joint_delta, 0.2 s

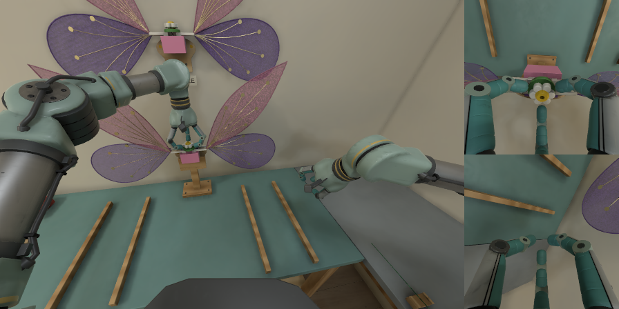R joints 97 64 -88 131 94 -91 98, 496 -266 217, 56 9 -82, 83 -4 56, 23, tips 0 -19 146, 17 10 146, -16 9 146. L joints 114 17 -112 56 152 -111 24, 623 165 286, 1 0 -100, -68 73 -1, 48, tips 0 32 133, 28 -16 133, -28 -16 133. Torso joints 323. Base. Head 0 34. Camera 115 -1 596, 82 0 -57, 0 -100 0

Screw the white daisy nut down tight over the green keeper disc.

R500500500500500500500501t500499500i501500500m500500500 L499499500497503498509499t500500500i500500500m500500500 B500500500
